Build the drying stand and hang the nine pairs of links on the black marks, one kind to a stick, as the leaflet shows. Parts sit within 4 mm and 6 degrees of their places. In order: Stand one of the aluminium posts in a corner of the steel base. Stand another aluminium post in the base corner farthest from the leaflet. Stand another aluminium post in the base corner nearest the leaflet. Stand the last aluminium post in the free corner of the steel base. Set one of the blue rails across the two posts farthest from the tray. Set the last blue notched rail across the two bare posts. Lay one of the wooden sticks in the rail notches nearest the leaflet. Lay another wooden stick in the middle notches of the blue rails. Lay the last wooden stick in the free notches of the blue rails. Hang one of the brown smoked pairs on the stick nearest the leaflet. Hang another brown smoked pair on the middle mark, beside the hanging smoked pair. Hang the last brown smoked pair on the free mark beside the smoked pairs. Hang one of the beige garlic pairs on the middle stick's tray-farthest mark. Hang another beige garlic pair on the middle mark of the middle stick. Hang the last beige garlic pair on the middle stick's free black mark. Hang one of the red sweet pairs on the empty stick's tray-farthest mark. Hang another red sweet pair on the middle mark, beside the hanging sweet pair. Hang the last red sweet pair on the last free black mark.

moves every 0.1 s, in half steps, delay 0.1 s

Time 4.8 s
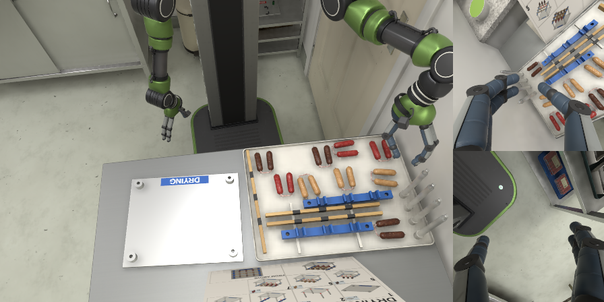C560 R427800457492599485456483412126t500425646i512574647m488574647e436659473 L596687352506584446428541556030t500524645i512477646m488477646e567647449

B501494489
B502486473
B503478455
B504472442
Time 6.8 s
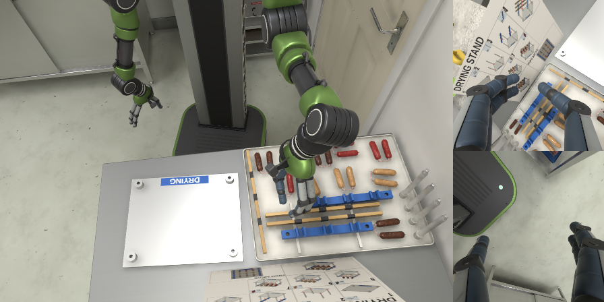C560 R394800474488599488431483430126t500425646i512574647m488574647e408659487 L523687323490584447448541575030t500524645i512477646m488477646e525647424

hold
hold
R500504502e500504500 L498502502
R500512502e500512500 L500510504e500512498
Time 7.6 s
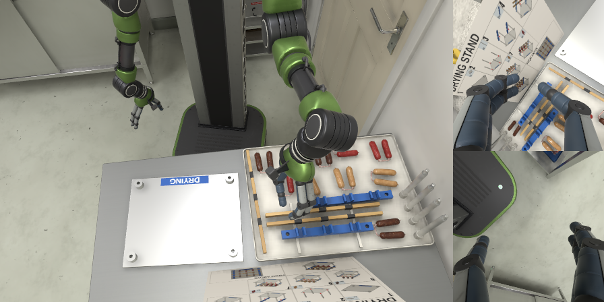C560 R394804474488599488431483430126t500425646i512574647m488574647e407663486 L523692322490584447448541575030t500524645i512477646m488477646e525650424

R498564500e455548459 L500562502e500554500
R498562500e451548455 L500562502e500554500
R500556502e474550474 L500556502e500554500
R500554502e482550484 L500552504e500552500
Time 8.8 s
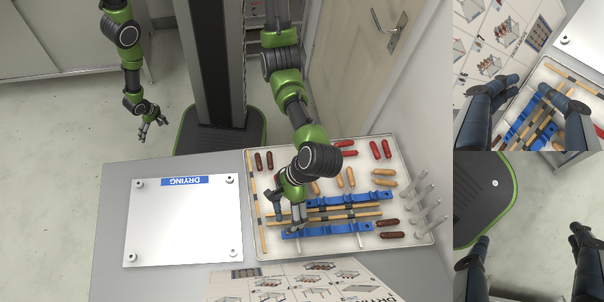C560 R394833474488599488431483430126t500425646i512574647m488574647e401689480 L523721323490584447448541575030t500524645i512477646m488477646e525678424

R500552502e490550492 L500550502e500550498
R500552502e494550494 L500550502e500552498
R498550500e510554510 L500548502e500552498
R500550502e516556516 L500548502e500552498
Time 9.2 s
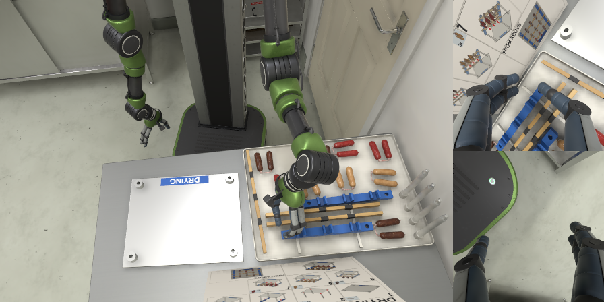C560 R394842474488599488431483430126t500425646i512574647m488574647e400698479 L523730323490584447448541575030t500524645i512477646m488477646e525687424

R500548502e520556520 L500546502e500552498
R500544500e532556530 L500542502e500550498
R500534502e543550537 L500532502e500544496
R500520502e530532528 L500520502e500528496
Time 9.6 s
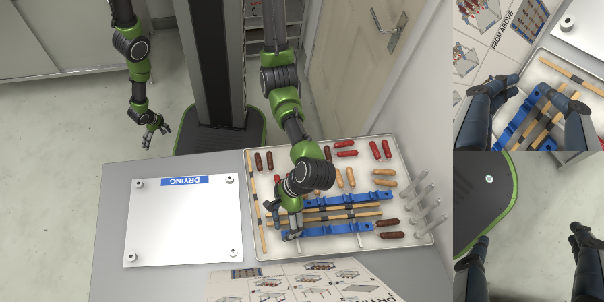C560 R394850474488599488431483430126t500425646i512574647m488574647e404708483 L523738323490584447448541575030t500524645i512477646m488477646e525696424

Re512514512
R500502500
hold
hold
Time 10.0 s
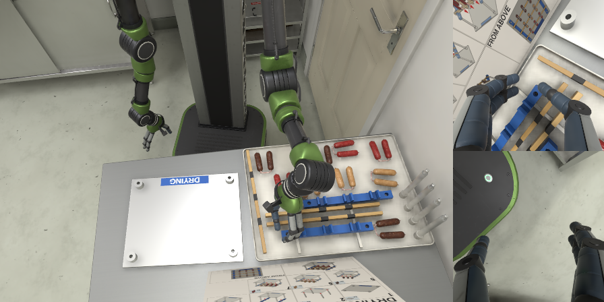C560 R394852474488599488431483430126t500425646i512574647m488574647e408712487 L524740323490584447448541575030t500524645i512477646m488477646e526699424

hold
L518492510498492504500
L540486519494484510500
L573484535494472518500
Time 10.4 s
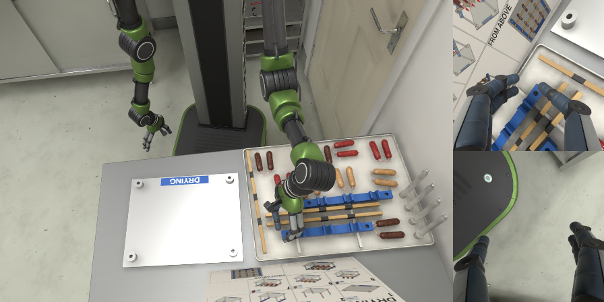C560 R394852474488599488431483430126t500425646i512574647m488574647e407712486 L525739323490583446446541573030t500524645i512477646m488477646e526699424

L599490549496462526500
L621496558494452532500
L631502562489444538500
L635506564481436540500
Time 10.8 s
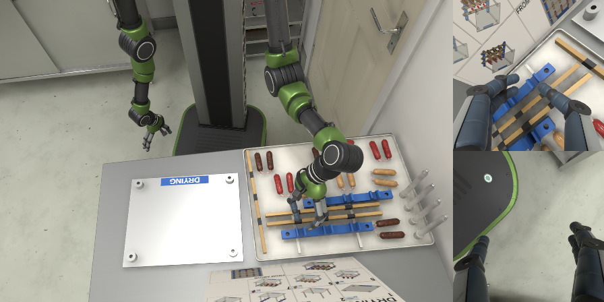C560 R394852474488599488431483430126t500425646i512574647m488574647e407712486 L542738331490580441425533557030t500524645i512477646m488477646e531703432

L631506564475432540500
L627508564469432536500
L625508564462432531500
L627510564458432525500
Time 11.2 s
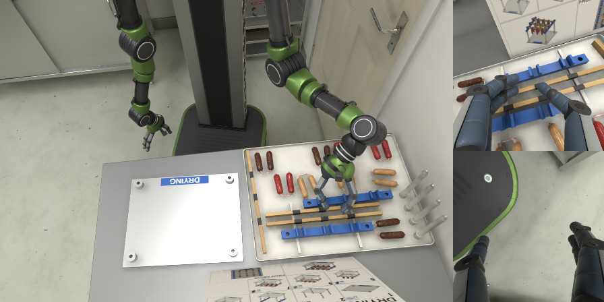C560 R394852474488599488431483430126t500425646i512574647m488574647e407712486 L565739341499568427403518519030t500524645i512477646m488477646e534708447

L629510564454432519500
L631512564454434511500
L631514564454436505500
L623514562460444499500
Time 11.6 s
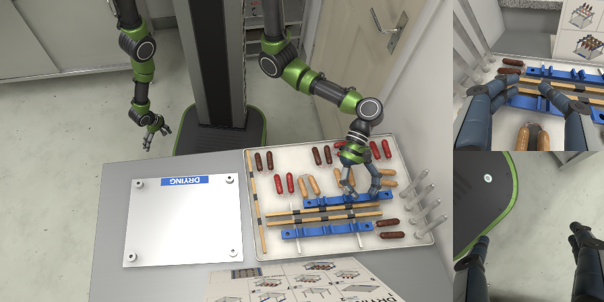C560 R394852474488599488431483430126t500425646i512574647m488574647e407712486 L588740352523549416403506476030t500524645i512477646m488477646e529711460

L613514556466452495500
L597510547474462492500
L581510539480472492500
L560506529486480494500
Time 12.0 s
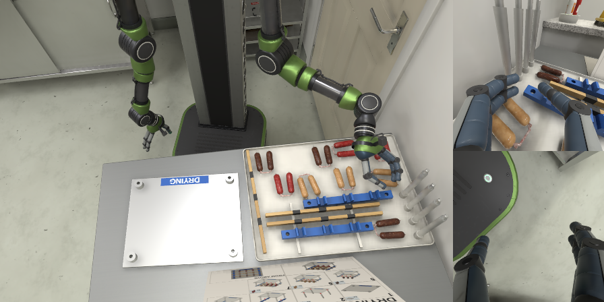C560 R394852474488599488431483430126t500425646i512574647m488574647e407712486 L608742361547531418413500450030t500524645i512477646m488477646e527711464

L542504521492486494500
L524500512
L510498506498496498500
L502498502
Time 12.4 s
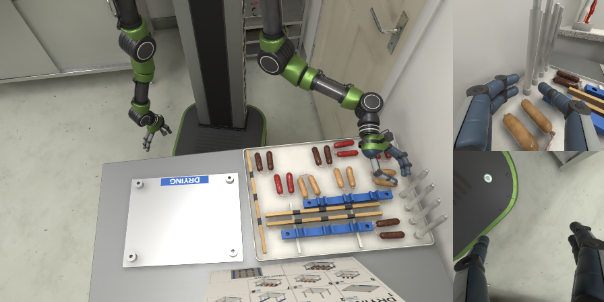C560 R394852474488599488431483430126t500425646i512574647m488574647e407712486 L615743364554526420417500444030t500524645i512477646m488477646e528711464

hold
hold
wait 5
L508506484
L516512470
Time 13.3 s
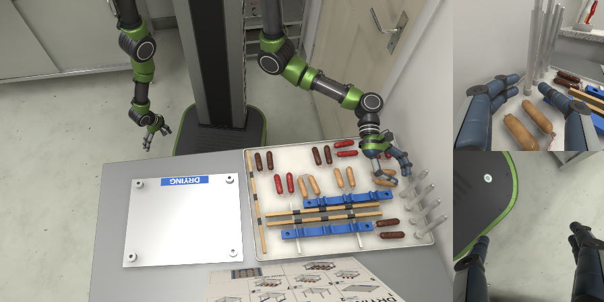C560 R394852474488599488431483430126t500425646i512574647m488574647e407712486 L615743364555526420417500444030t500524645i512477646m488477646e528711464

L523510460
L523508462
L520502470
L514498478
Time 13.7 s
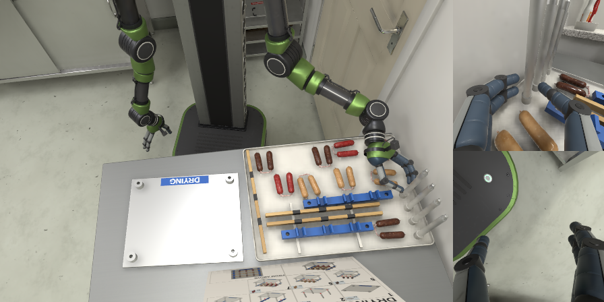C560 R394852474488599488431483430126t500425646i512574647m488574647e407712486 L619745358555526420417500444030t500524645i512477646m488477646e533710460

L508498488
hold
hold
hold
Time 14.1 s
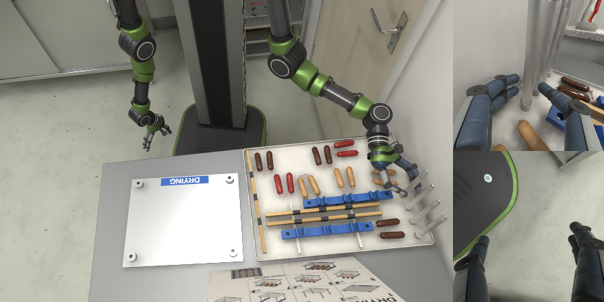C560 R394852474488599488431483430126t500425646i512574647m488574647e407712486 L621745355554526420417500444030t500524645i512477646m488477646e536709458

Lt500496500i500504500m500504500
Lt500495500i500505500m500505500
hold
Lt500495500i500505500m500505500
Lt500495500i500505500m500505500
Lt500495500i500505500m500505500
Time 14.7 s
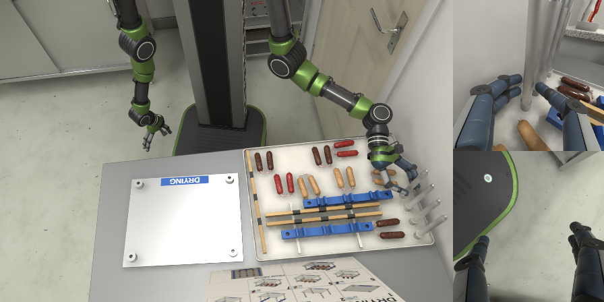C560 R394852474488599488431483430126t500425646i512574647m488574647e407712486 L621745355555526420417500444021t500519645i512481646m488481646e536709458

Lt500495500i500505500m500505500
Lt500495500i500505500m500500499
Lt500499500i500501500m500501500
Lt500496498i500503499m500504499
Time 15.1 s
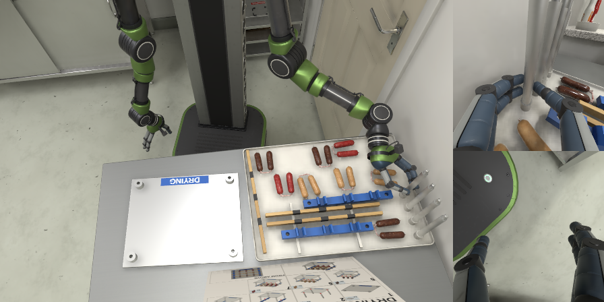C560 R394852474488599488431483430126t500425646i512574647m488574647e407712486 L621745355555526420417500444012t500514646i512486647m488484647e536709458

Lt500492496i500506497m500508497
Lt500489495i500508496m500510496
L500494502
L500478502i500508497
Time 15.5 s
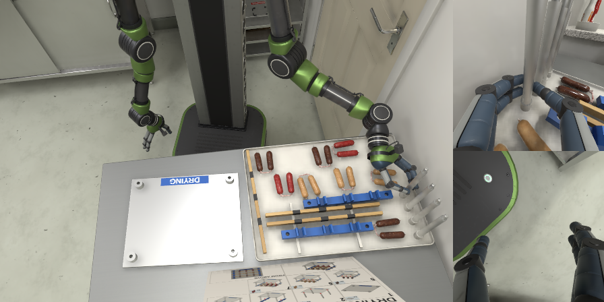C560 R394852474488599488431483430126t500425646i512574647m488574647e407712486 L621745355555526420417500444010t500513645i512487646m488486646e536709458

L496458500500502500500
L474440496500504500500
L446432491500506500500
L408442485498510500500
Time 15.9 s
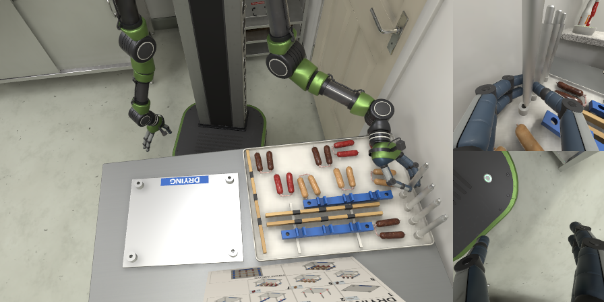C560 R394852474488599488431483430126t500425646i512574647m488574647e407712486 L619738355553526420417500445009t500512644i512488646m488485646e535710459

L378456478498514500500
L358470474498518498500
L352480472500520498500t500498500m500503500
L354486474500520500500i500502500
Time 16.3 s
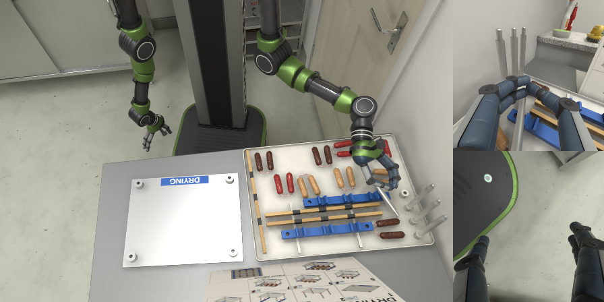C560 R394852474488599488431483430126t500425646i512574647m488574647e407712486 L598731350547526416413500451000t500505641i512494644m488494643e525711464

L398492484t500504504i500499503m500498503
L446496493498508500500t500503504m500499503
Lt500501503i500501502m500501502
Lt500498501i500503501m500504501
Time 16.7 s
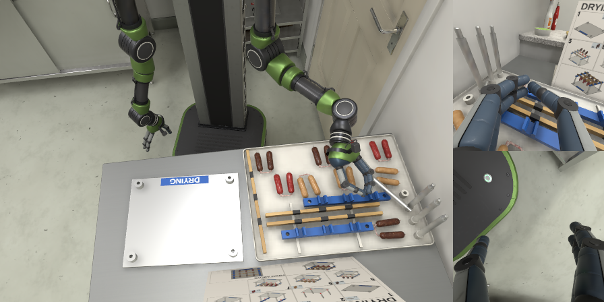C560 R394852474488599488431483430126t500425646i512574647m488574647e407712486 L581730347541526412409500458000t500507645i512493646m488492646e519712469

Lt500496499i500504499m500503499
L500492502502504500500t500496498i500503498m500502498
L500474504506514502500t500503499i500497499m500496499
L500454508512526504500t500513500i500487500m500488500
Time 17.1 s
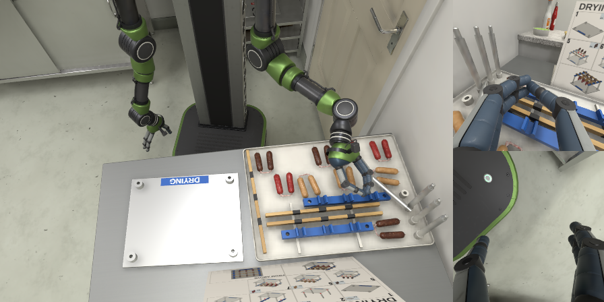C560 R394852474488599488431483430126t500425646i512574647m488574647e407712486 L581729347539526412409500460000t500505645i512495646m488495646e519712469

L500436514522542508500t500517501i500483501m500484501
L498428524530554508500t500514501
L497428536536564505500
L495434554534564499500i500497500
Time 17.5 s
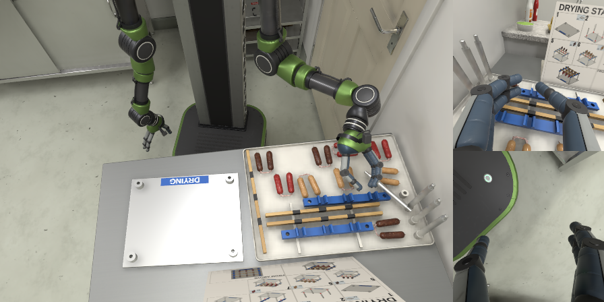C560 R394852474488599488431483430126t500425646i512574647m488574647e407712486 L580721349520536409402500479022t500520646i512481647m488481647e525711463

L491444586522548490500
L490458606510530476500
L498486598499514454500
L511506568497510434500
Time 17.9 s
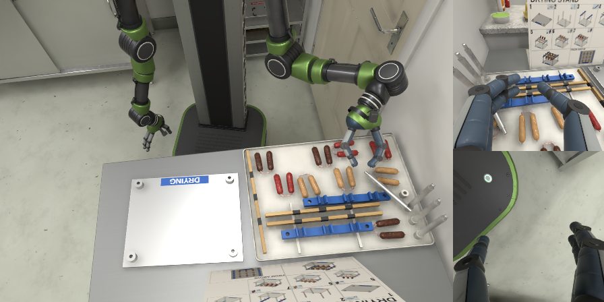C560 R394852474488599488431483430126t500425646i512574647m488574647e407712486 L579711364496549413401509510028t500523646i512478647m488478647e534710458

L528518522499512422500
L542518483507520420500
L549518461513526420500
L549518455519530422500
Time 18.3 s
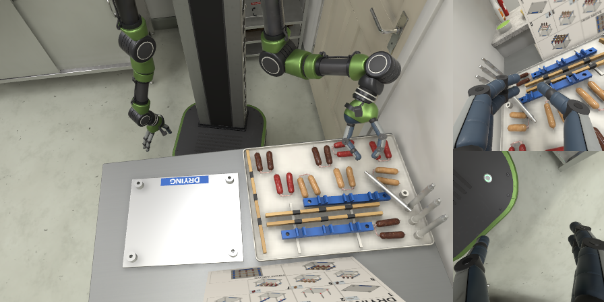C560 R394852474488599488431483430126t500425646i512574647m488574647e407712486 L584714367510548413416551518028t500523646i512478647m488478647e530711462

L547520459521532426500
L545518465525536430500
L544518469531540434500
L542520473537542437500
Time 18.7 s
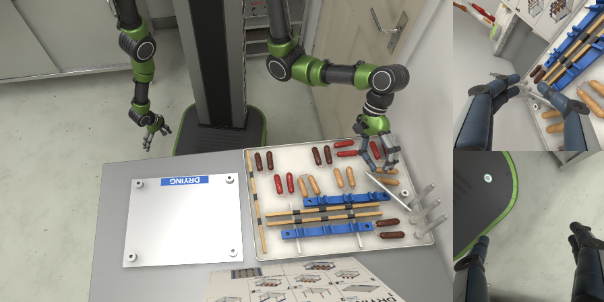C560 R394852474488599488431483430126t500425646i512574647m488574647e407712486 L593717360515553417451577540028t500523646i512478647m488478647e535709455

L542522477541544441500
L540522479545546445500
L538520483547548449500
L536520487551548453500
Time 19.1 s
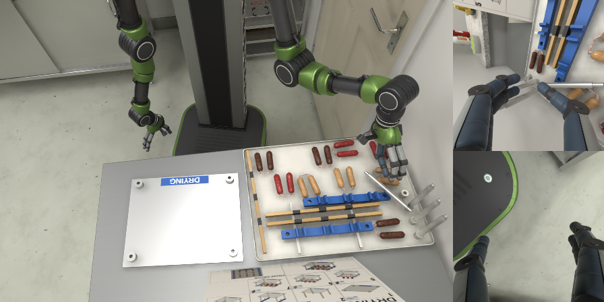C560 R394852474488599488431483430126t500425646i512574647m488574647e407712486 L600722356514567427493574567028t500523646i512478647m488478647e541706445

L534518489555548459500
L530516492559548465500
L522516494564548471500
L512518502566548477500
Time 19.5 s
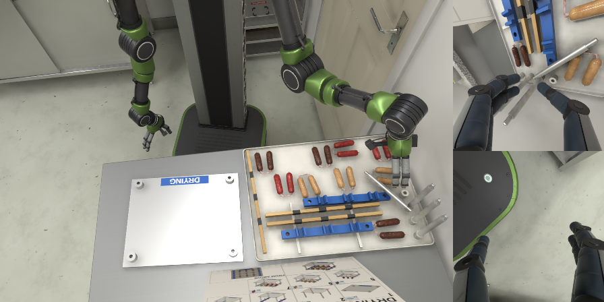C560 R394852474488599488431483430126t500425646i512574647m488574647e407712486 L605725354514583445526550582028t500523646i512478647m488478647e545701435

L496524512568546483500
L488530516564546487500
L494538510548544489500
L508540498528544492500
